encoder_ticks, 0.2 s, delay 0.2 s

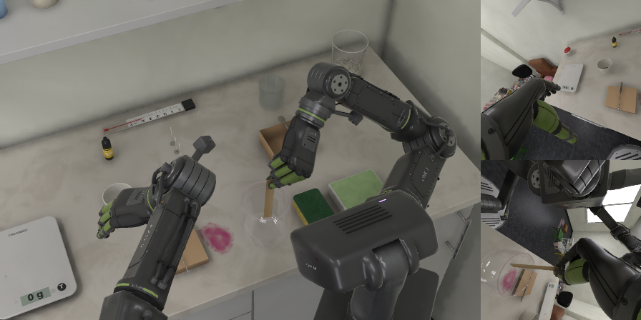R joints -42 76 83 127 142 -87 -92, 268 -296 1131, 59 29 -75, -47 88 -3, 0, tips 16 40 124, 16 52 126, 7 45 63, -11 43 56, -22 42 50. L joints 131 9 -91 93 94 -90 84, 422 -60 1195, 0 0 -100, -100 0 0, 96, tips 15 12 123, 21 -106 124, 4 -106 125, -13 -107 122, -28 -104 102. Torso joints 393. Camera 16 501 2148, 25 -61 -75, -93 -37 -1
1565,2915,2993,3488,3666,1055,1002,0,16,40,124,16,52,126,7,45,63,-11,43,56,-22,42,50,3544,2146,1016,3103,3123,1026,3006,96,15,12,123,21,-106,124,4,-106,125,-13,-107,122,-28,-104,102,393

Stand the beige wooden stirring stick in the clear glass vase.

1548,2859,2933,3527,3618,1079,946,0,17,49,121,18,42,122,7,45,63,-11,43,56,-22,42,50,3544,2146,1016,3104,3123,1026,3006,96,15,12,123,21,-106,124,4,-106,125,-13,-107,122,-28,-104,102,393
